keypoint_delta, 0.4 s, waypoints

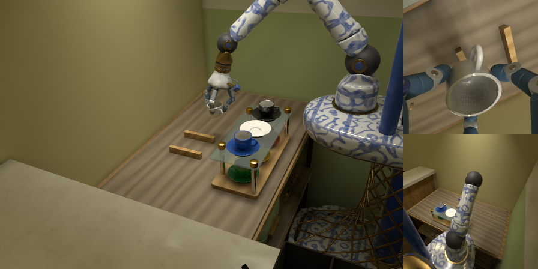R 6 658 1236, -22 97 -9, -96 -23 -14, 51, tips 0 -34 146, 29 17 146, -30 17 146. Base. Camera 839, -4 53 85, 100 7 0

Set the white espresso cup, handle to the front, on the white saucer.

R607456407488497492536500450t500511497i486492495m515492495
